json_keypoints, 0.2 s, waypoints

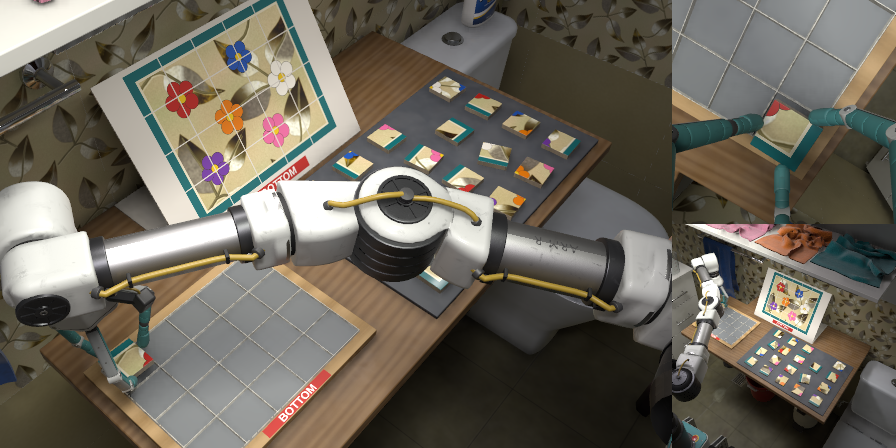R 706 124 45, -1 -13 -99, 13 98 -13, 52, tips 0 -28 199, 30 15 200, -31 16 200. Base. Camera 204 388 859, 36 -56 -74, -84 -55 1
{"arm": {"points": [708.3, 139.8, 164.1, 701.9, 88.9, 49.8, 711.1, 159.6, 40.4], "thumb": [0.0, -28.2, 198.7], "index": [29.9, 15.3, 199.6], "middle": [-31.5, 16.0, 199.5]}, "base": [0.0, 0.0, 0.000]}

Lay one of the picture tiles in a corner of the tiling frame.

{"arm": {"points": [706.9, 146.6, 155.9, 701.4, 97.9, 42.8, 709.1, 153.2, 32.8], "thumb": [0.0, -27.9, 198.4], "index": [24.8, 14.3, 198.6], "middle": [-25.4, 14.5, 198.6]}, "base": [0.0, 0.4, -0.001]}
